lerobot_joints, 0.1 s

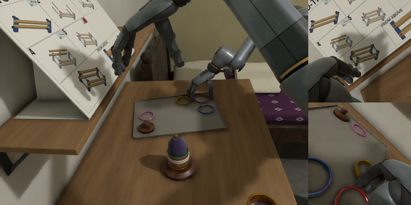R joints 6 98 -42 137 28 -36 68, 453 -277 19, 1 1 -100, 98 20 1, 67, tips 16 3 123, 27 85 124, 6 87 124, -16 82 121. L joints 73 77 -27 109 82 -101 45, 556 266 432, 0 0 -100, -100 0 0, 96, tips 17 13 122, 29 -106 123, 6 -107 125, -18 -107 121. Torso joints 588. Camera 452 714 617, 20 -83 -53, -98 -16 -11
{"right_j1.pos": 6.5, "right_j2.pos": 98.4, "right_j3.pos": -41.8, "right_j4.pos": 137.1, "right_j5.pos": 27.8, "right_j6.pos": -36.5, "right_j7.pos": 67.9, "right_grip.pos": 70, "right_thumb_x.pos": 16.3, "right_thumb_y.pos": 2.6, "right_thumb_z.pos": 123.4, "right_index_x.pos": 27.1, "right_index_y.pos": 85.4, "right_index_z.pos": 124.5, "right_middle_x.pos": 5.6, "right_middle_y.pos": 87.5, "right_middle_z.pos": 124.2, "right_ring_x.pos": -15.7, "right_ring_y.pos": 81.8, "right_ring_z.pos": 121.0, "left_j1.pos": 73.1, "left_j2.pos": 76.9, "left_j3.pos": -26.9, "left_j4.pos": 109.3, "left_j5.pos": 81.6, "left_j6.pos": -100.8, "left_j7.pos": 45.4, "left_grip.pos": 100, "left_thumb_x.pos": 16.9, "left_thumb_y.pos": 12.7, "left_thumb_z.pos": 122.0, "left_index_x.pos": 29.1, "left_index_y.pos": -106.0, "left_index_z.pos": 123.5, "left_middle_x.pos": 5.6, "left_middle_y.pos": -106.9, "left_middle_z.pos": 124.6, "left_ring_x.pos": -18.0, "left_ring_y.pos": -107.0, "left_ring_z.pos": 121.0, "t1.pos": 588.2}

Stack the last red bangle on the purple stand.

{"right_j1.pos": 6.5, "right_j2.pos": 98.2, "right_j3.pos": -42.0, "right_j4.pos": 136.8, "right_j5.pos": 28.1, "right_j6.pos": -36.3, "right_j7.pos": 67.6, "right_grip.pos": 54, "right_thumb_x.pos": 17.2, "right_thumb_y.pos": 5.9, "right_thumb_z.pos": 124.1, "right_index_x.pos": 27.1, "right_index_y.pos": 82.3, "right_index_z.pos": 124.4, "right_middle_x.pos": 5.6, "right_middle_y.pos": 87.4, "right_middle_z.pos": 124.9, "right_ring_x.pos": -15.9, "right_ring_y.pos": 80.3, "right_ring_z.pos": 120.9, "left_j1.pos": 73.3, "left_j2.pos": 76.7, "left_j3.pos": -27.1, "left_j4.pos": 109.1, "left_j5.pos": 81.4, "left_j6.pos": -100.9, "left_j7.pos": 45.4, "left_grip.pos": 100, "left_thumb_x.pos": 16.9, "left_thumb_y.pos": 12.7, "left_thumb_z.pos": 122.0, "left_index_x.pos": 29.1, "left_index_y.pos": -106.0, "left_index_z.pos": 123.5, "left_middle_x.pos": 5.6, "left_middle_y.pos": -106.9, "left_middle_z.pos": 124.6, "left_ring_x.pos": -18.0, "left_ring_y.pos": -107.0, "left_ring_z.pos": 121.0, "t1.pos": 587.9}
